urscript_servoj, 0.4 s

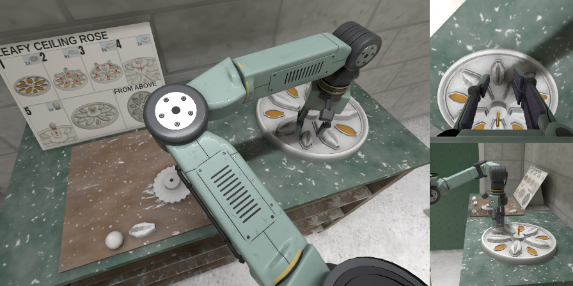R joints -30 108 79 113 69 92 130, 601 -216 79, 1 0 -100, 58 81 0, 46. Torso joints 618. Base. Camera 296 145 553, 57 -15 -80, -29 -96 -2
servoj([-0.5230, 1.8917, 1.3800, 1.9723, 1.2075, 1.6133, 2.2743])
rq_move(157)
set_torso([0.618])
set_base([0.000, 0.000, 0.0000])

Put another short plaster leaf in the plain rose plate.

servoj([-0.6968, 1.9192, 1.3087, 1.9127, 1.1538, 1.6903, 2.2634])
set_base([0.000, 0.000, 0.0001])
